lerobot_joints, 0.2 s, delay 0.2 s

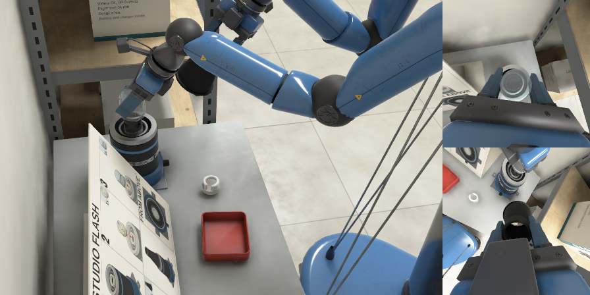R joints -16 9 124 -1 -100 -50, 535 -88 297, 53 13 -84, 79 -45 43, 52. L joints -20 31 74 -9 -71 -165, 712 25 219, 57 -5 -82, -8 -100 0, 56. Torso joints 741. Camera 446 1050 1029, 4 -74 -67, -100 -8 3
{"right_j1.pos": -16.2, "right_j2.pos": 9.0, "right_j3.pos": 124.3, "right_j4.pos": -1.2, "right_j5.pos": -100.1, "right_j6.pos": -49.9, "right_grip.pos": 56, "left_j1.pos": -19.6, "left_j2.pos": 31.0, "left_j3.pos": 74.4, "left_j4.pos": -8.8, "left_j5.pos": -71.2, "left_j6.pos": -164.9, "left_grip.pos": 59, "t1.pos": 741.1}

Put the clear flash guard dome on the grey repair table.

{"right_j1.pos": -16.3, "right_j2.pos": 8.9, "right_j3.pos": 124.6, "right_j4.pos": -1.3, "right_j5.pos": -100.1, "right_j6.pos": -49.8, "right_grip.pos": 46, "left_j1.pos": -20.7, "left_j2.pos": 22.2, "left_j3.pos": 93.2, "left_j4.pos": -7.8, "left_j5.pos": -80.9, "left_j6.pos": -167.5, "left_grip.pos": 49, "t1.pos": 741.1}
